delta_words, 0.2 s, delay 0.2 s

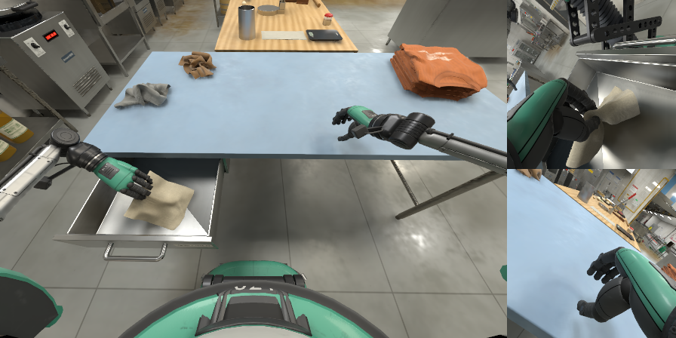R 296 411 437, -13 93 33, -13 -35 93, 45, tips 15 17 124, 21 77 125, 4 77 126, -13 77 122, -28 79 109. L -361 498 236, 20 98 5, -84 15 52, 0, tips 16 -43 122, 21 -58 125, 4 -56 124, -12 -53 122, -27 -55 109. Base. Head 0 48. Camera 1265, 0 83 55, 100 0 0

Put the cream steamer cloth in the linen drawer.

R open 1t500500500i500500500m500499500r500499500l500500500 L left 19 down 17 tipaway 1 tipright 2t501490496i500507498m500502499r500500500l500500500 B500500500
